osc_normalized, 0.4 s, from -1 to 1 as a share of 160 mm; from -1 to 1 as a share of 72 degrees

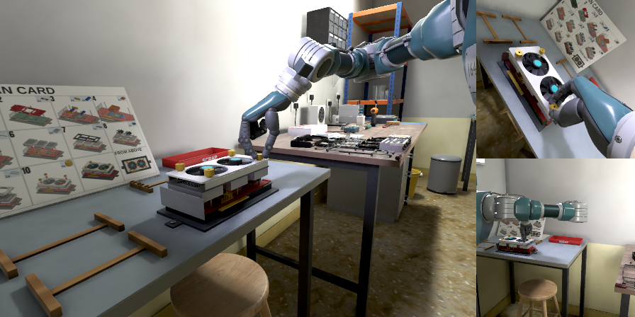R 437 -103 98, 1 1 -100, 95 31 1, 7, tips 13 35 124, 23 56 125, 6 59 125, -10 43 56, -22 41 51. Base. Camera 206 418 213, 47 -86 -22, -88 -48 -3

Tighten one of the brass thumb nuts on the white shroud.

[0.000, 0.000, 0.000, 0.000, 0.000, 0.000, 0.80, -0.074, -0.180, 0.077, 0.012, 0.085, 0.035, 0.002, 0.088, 0.045, 0.000, 0.000, 0.000, 0.000, 0.000, 0.000, 0.000, 0.000, 0.000]
